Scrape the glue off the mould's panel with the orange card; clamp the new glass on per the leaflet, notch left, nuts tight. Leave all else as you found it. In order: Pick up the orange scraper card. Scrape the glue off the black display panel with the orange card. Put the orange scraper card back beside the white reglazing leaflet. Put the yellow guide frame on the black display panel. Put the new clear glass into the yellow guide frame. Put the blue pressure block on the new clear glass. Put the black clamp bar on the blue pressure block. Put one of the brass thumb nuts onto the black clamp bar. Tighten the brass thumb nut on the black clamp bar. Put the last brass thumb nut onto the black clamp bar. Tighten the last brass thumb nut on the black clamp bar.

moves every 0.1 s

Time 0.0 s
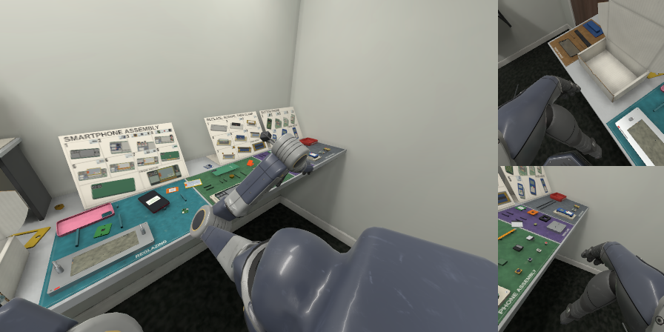C526 R537575385488591541575481564096t515488623i521606624m504606625r487607622l472604602e473590339 L388553284499592540586481547096t515512623i521394624m504394625r487393622l472396602e460561261 E438526

R500499499 L501499498
L501498496501502503500e506502500
L501495491501505507500e511504501
R501499498 L500494489501508511500
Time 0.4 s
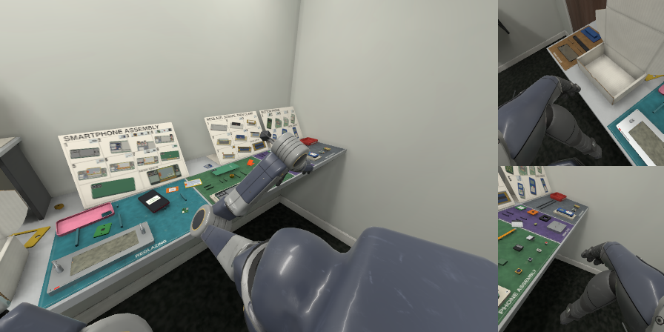C526 R537575385489591541575481564096t515488623i521606624m504606625r487607622l472604602e473590339 L388552282494591541590487542096t515512623i521394624m504394625r487393622l472396602e463562261 E438526

L496494489502510514500
L492496492502511515500
L488496494501511515500
L485498495501510515500
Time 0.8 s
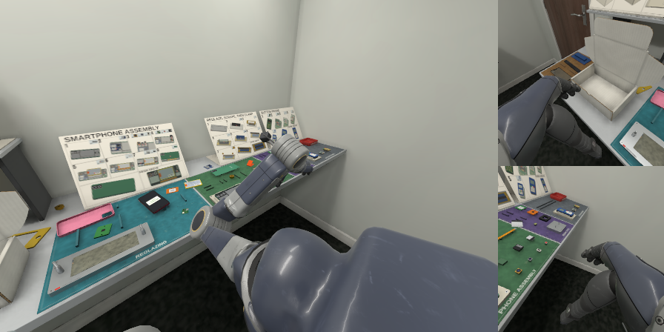C526 R537576385488591541575481564096t515488623i521606624m504606625r487607622l472604602e473590338 L383550280481587545596507526096t515512623i521394624m504394625r487393622l472396602e465569262 E438526

L483499496501510515500
L482500496501510515500
L481501495500510516500
L481503494500510516500e497519498
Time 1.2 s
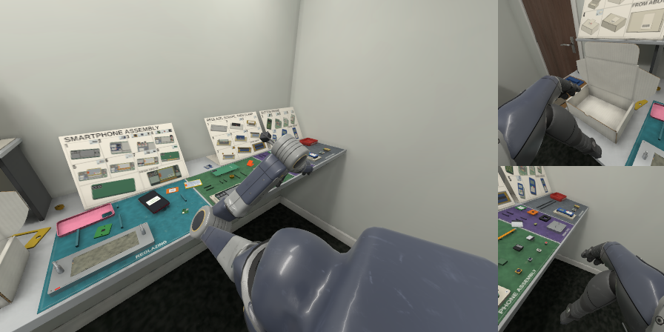C526 R537576385488591541575481564096t515488623i521606624m504606625r487607622l472604602e473590338 L374550278469581549595530511096t515512623i521394624m504394625r487393622l472396602e463577261 E438526

L482503494500510515500e494518497
L484503492500511515500e490519496
L485504489500511516500e490520495
L487505486500510515500e490521495
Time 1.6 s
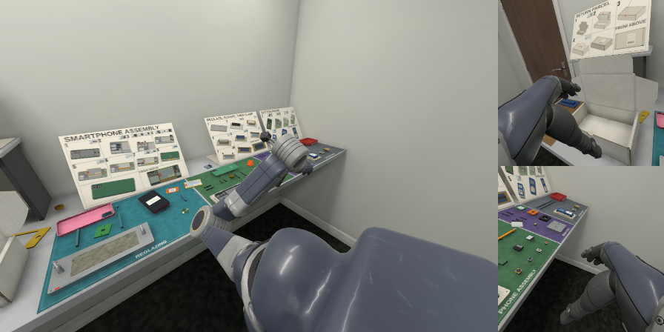C526 R537576385488591541575481564096t515488623i521606624m504606625r487607622l472604602e473590338 L367552275459573555586551496096t515512623i521394624m504394625r487393622l472396602e459585260 E438526

L489504485500510515500
L492505482500511515500
L494505479500512515500
L497505476500512515500
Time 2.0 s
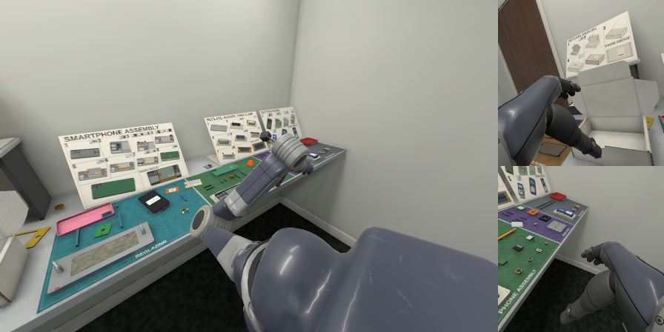C526 R537575385488591541575481564096t515488623i521606624m504606625r487607622l472604602e473590339 L363554268453564561570569482096t515512623i521394624m504394625r487393622l472396602e452593256 E438526

L499505474500512514500
L502506471500512514500
L504506469500512514500
L507506467500513513500e472507486
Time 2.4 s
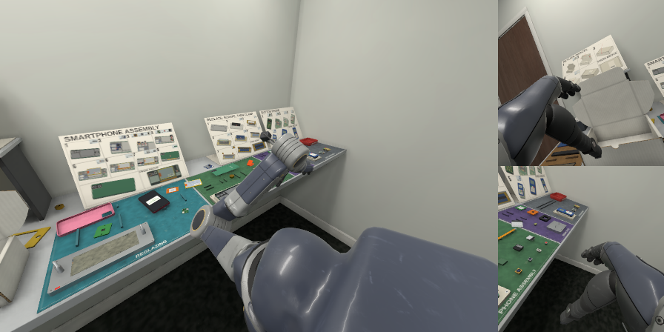C526 R537575385488591541575481564096t515488623i521606624m504606625r487607622l472604602e474590339 L364556256452554569550582471096t515512623i521394624m504394625r487393622l472396602e442600250 E438526

L509506465499514513500e469502485
L510506463499514513500
L512507461500515512500e464508473
L515509458499512508500e464516463
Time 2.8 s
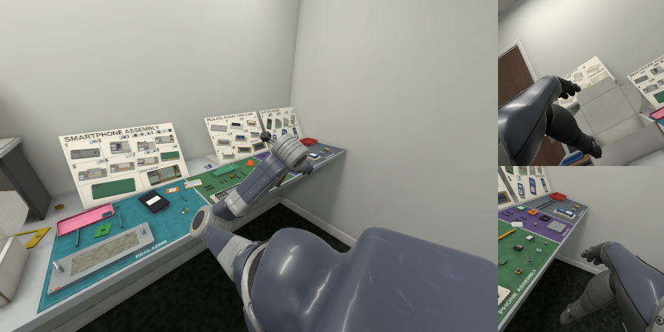C526 R537576385488591540575481564096t515488623i521606624m504606625r487607622l472604602e474590339 L369559240457546578526589462096t515512623i521394624m504394625r487393622l472396602e428603242 E438526

L517510454496508503500e465521455
L518510452494506499500e467522447
L518511451493505497500e474529432
L516512457494504496500e485530430
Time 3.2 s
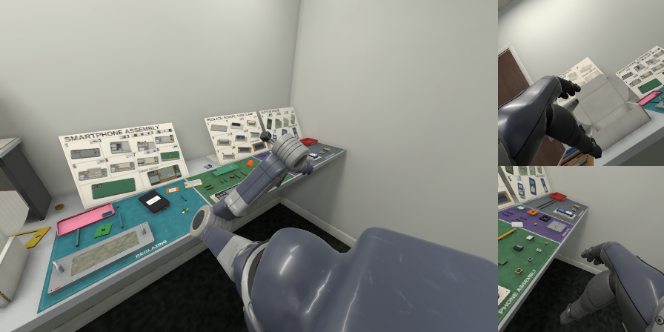C526 R537575385488591540575481564096t515488623i521606624m504606625r487607622l472604602e474590339 L377564219463553576523584452096t515512623i521394624m504394625r487393622l472396602e414613218 E438526

L512512467495504496500e495523443
L507508481497503497500e500513464
L503503493499502499500e501505485
R501500500
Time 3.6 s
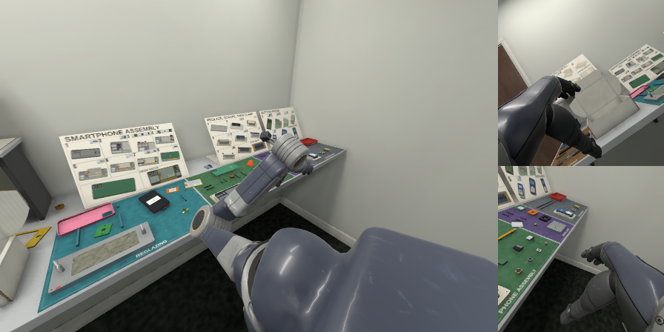C526 R537575385488591541575481564096t515488623i521606624m504606625r487607622l472604602e474590339 L379567212467557575523582448096t515512623i521394624m504394625r487393622l472396602e413620202 E438526

hold
hold
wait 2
L501499498
hold
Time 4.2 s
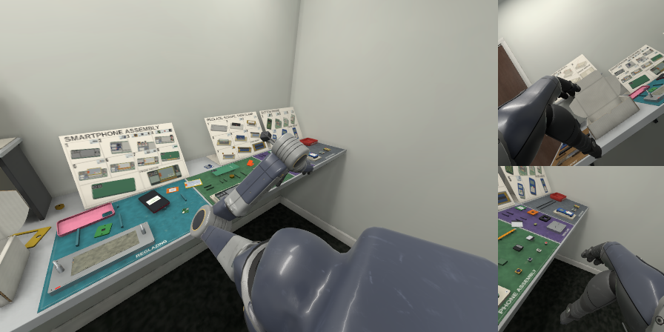C526 R537575385489591541575481564096t515488623i521606624m504606625r487607622l472604602e474590339 L379567212467557575523582448096t515512623i521394624m504394625r487393622l472396602e413620201 E438526

hold
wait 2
R501498499
R501496499e499497499 Le504500500
R501493499e499494499 L501500499e507499500
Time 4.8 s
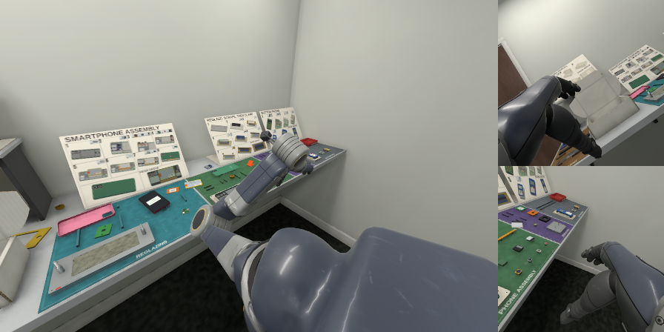C526 R537575385489591541575481564096t515488623i521606624m504606625r487607622l472604602e474590339 L379568212467557575523582448096t515512623i521394624m504394625r487393622l472396602e413621201 E438526

R500492499e499493499 Le508499500
R500491499e499492499 L501501499e508498501
R501489499e499490499 Le509497501
R501487499e500488499 Le511496501
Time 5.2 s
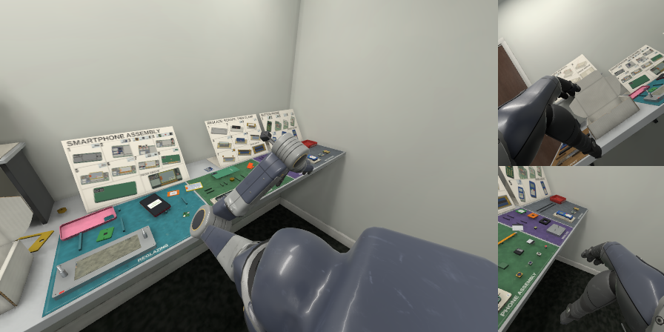C526 R537575385489591541575481564096t515488623i521606624m504606625r487607622l472604602e474590339 L379572212467557575523582448096t515512623i521394624m504394625r487393622l472396602e417624201 E438526

R501485499e500487499 Le513495501
R501484499e500486499 Le514495501
R501483499e499484499 Le515494500
R501482499e499483499 Le517493500
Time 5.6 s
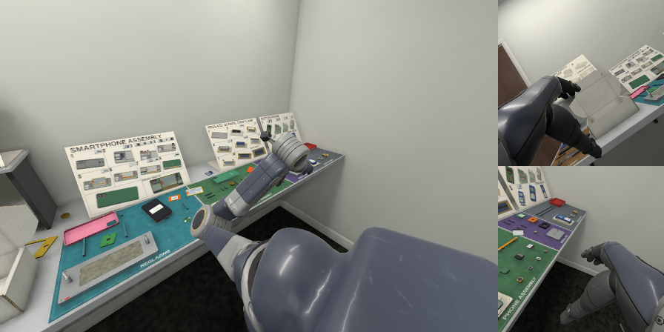C526 R537575385489591541575481564096t515488623i521606624m504606625r487607622l472604602e474591339 L379579212467557575523582448096t515512623i521394624m504394625r487393622l472396602e423629202 E438526

R500480499e499482499 Le518492500
R501480499e499481499 Le518491500
R501479499e499480500 Le518491499
R501478499e500480500 Le518490498
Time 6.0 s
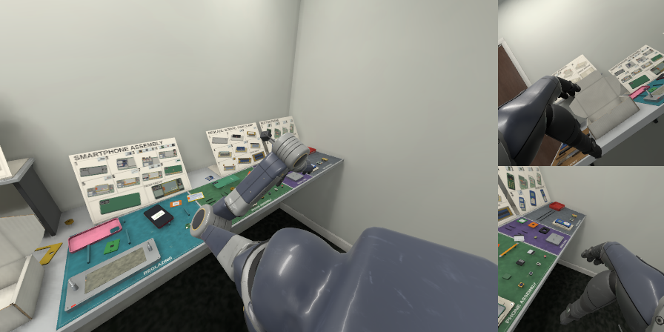C526 R537575385488591541575481564096t515488623i521606624m504606625r487607622l472604602e474590339 L379588212467557575523582448096t515512623i521394624m504394625r487393622l472396602e431634202 E438526

R500477499e500479500 Le518489498
R500477499e500479500 Le518488498
R501477499e500479500 Le518488498
R501478499e500479500 Le518487497
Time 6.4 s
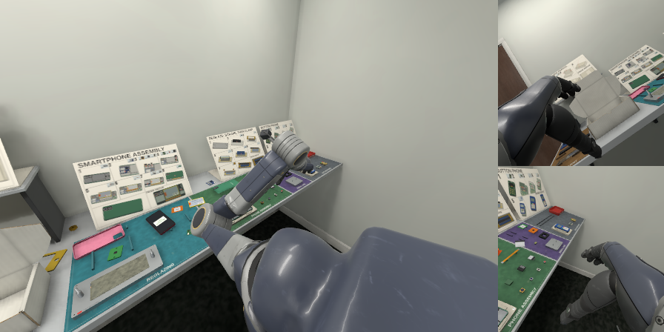C526 R537574385489591541575481564096t515488623i521606624m504606625r487607622l472604602e474590340 L379597212467557575523582448096t515512623i521394624m504394625r487393622l472396602e439638201 E438526

R501479499e499480500 Le518486497
R501479499e499480499 Le518486496
R501480499e499481499 Le517485496
R500479499e499481499 L500500499e516484496
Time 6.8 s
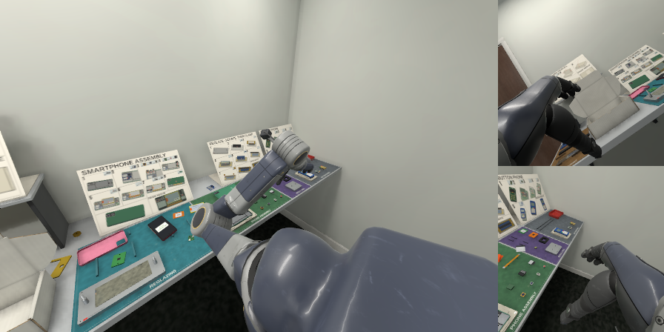C526 R537574385489591541575481564096t515488623i521606624m504606625r487607622l472604602e474589340 L379606212467557575523582448096t515512623i521394624m504394625r487393622l472396602e447640199 E438526

R500479499e499480499 Le516484495
R501479499e500480499 Le516484495
R501480499e500481499 Le515483495
R501482499e499483498 Le514482495
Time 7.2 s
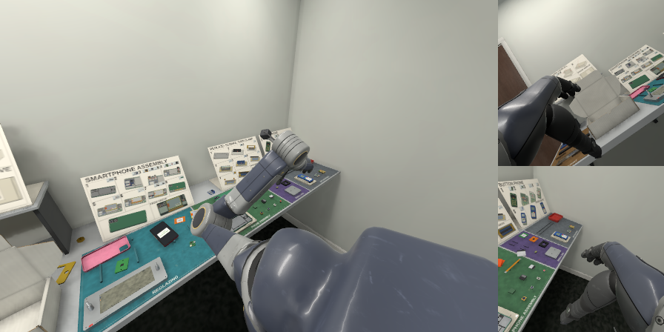C526 R537574385489591541575481564096t515488623i521606624m504606625r487607622l472604602e474589340 L379615212467557575523582448096t515512623i521394624m504394625r487393622l472396602e454642197 E438526

R501483499e499484498 L501499499e514482494
R501484499e499484497 Le513482494
R501486499e499486498 Le510485496
R500487499e499489499 Le507488497
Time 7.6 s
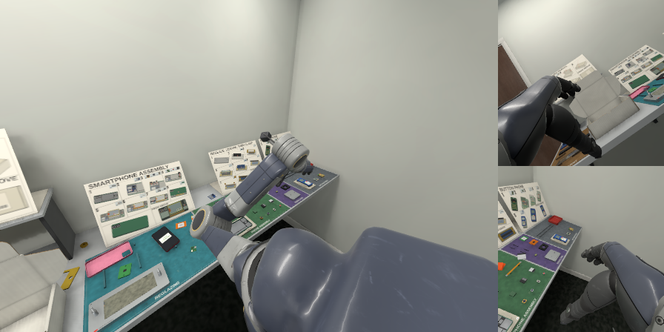C526 R537575385488591541575481564096t515488623i521606624m504606625r487607622l472604602e473590339 L379623212467557575523582448096t515512623i521394624m504394625r487393622l472396602e459643195 E438526

R500488499e500490500 Le505490497
R501490498e500491500 Le504491498
R501492498e500493500 L501499499
R501494499e498495499
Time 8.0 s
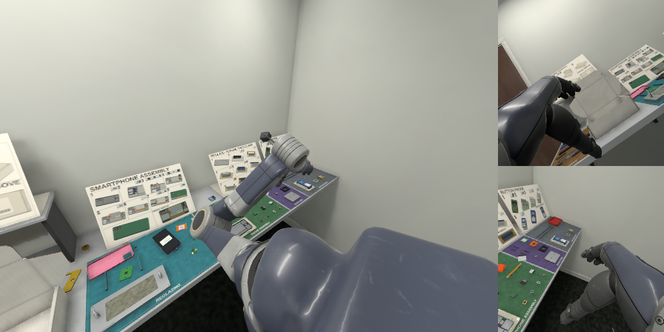C526 R537575385489591541575481564096t515488623i521606624m504606625r487607622l472604602e474590339 L379626212467557575523582448096t515512623i521394624m504394625r487393622l472396602e461642194 E438526

R501495499e499496500
hold
hold
hold
E505501
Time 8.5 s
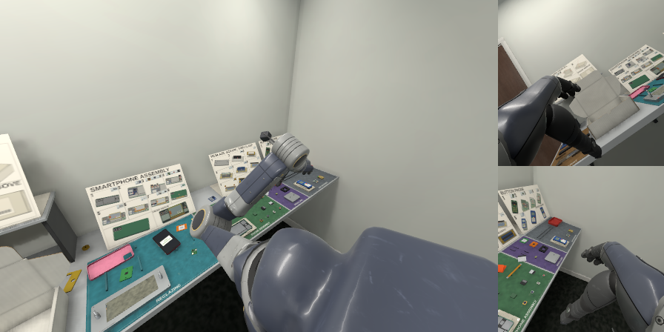C526 R537575385489591541575481564096t515488623i521606624m504606625r487607622l472604602e474589339 L379627212467557575523582448096t515512623i521394624m504394625r487393622l472396602e462642193 E438526

E523505
E553512
E587520
E616526
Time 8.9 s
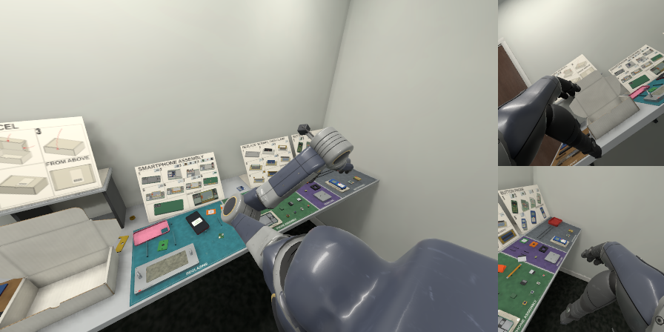C529 R575574371499591542588481543096t515488623i521606624m504606625r487607622l472604602e502588342 L379626243486557581510582444096t515512623i521394624m504394625r487393622l472396602e454641204 E452529

E635530
E642532
E635531
E616526
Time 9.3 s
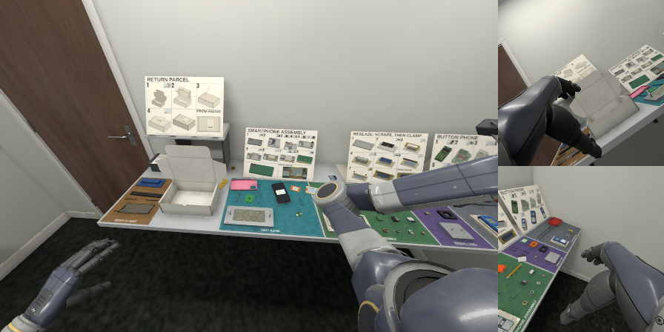C537 R642571305523591535597481486096t515488623i521606624m504606625r487607622l472604602e566585322 L408623309534557574476582448096t515512623i521394624m504394625r487393622l472396602e449638235 E486537

E586519
E550511
hold
hold
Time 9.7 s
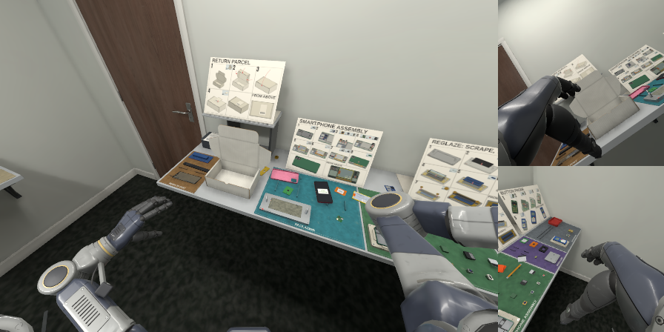C540 R656570271530591529591481464096t515488623i521606624m504606625r487607622l472604602e585584305 L429622329551557565465582455096t515512623i521394624m504394625r487393622l472396602e452637247 E500540

hold
hold
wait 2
R489499505
R478499511
